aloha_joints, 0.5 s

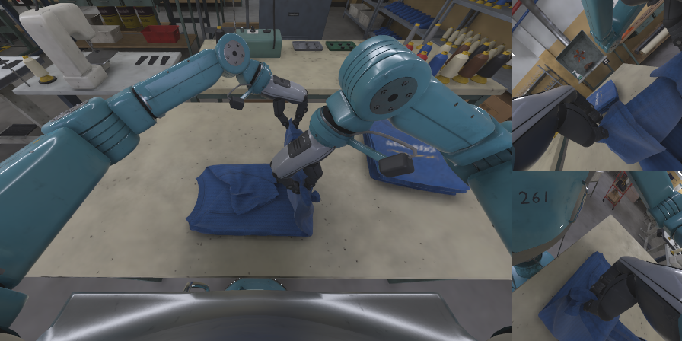R joints 80 34 -59 131 91 -93 3, 328 -85 220, -1 -25 -97, 1 97 -25, 3, tips 15 27 124, 21 44 123, 4 45 124. L joints 87 10 -71 71 105 -57 -39, 525 -105 227, 0 -30 -95, 0 95 -30, 2, tips 14 -31 124, 21 -48 125, 2 -48 126. Torso joints 286. Base. Head 0 54. Camera 149 0 531, 58 0 -81, 0 -100 0
[1.512, 0.181, -1.239, 1.246, 1.832, -0.990, -0.686, 0.02, 0.014, -0.031, 0.124, 0.021, -0.048, 0.125, 0.002, -0.048, 0.126, 1.399, 0.598, -1.035, 2.279, 1.580, -1.616, 0.049, 0.03, 0.015, 0.027, 0.124, 0.021, 0.044, 0.123, 0.004, 0.045, 0.124, 0.286, 0.000, 0.000, 0.000, 0.000, 0.948]

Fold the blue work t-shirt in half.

[1.381, 0.301, -1.190, 1.331, 1.858, -0.957, -0.798, 0.00, 0.018, -0.063, 0.112, 0.019, -0.028, 0.114, 0.005, -0.037, 0.120, 1.379, 0.460, -1.163, 2.213, 1.440, -1.618, 0.100, 0.00, 0.018, 0.054, 0.115, 0.018, 0.028, 0.114, 0.005, 0.038, 0.120, 0.286, 0.000, 0.000, 0.000, -0.002, 0.948]
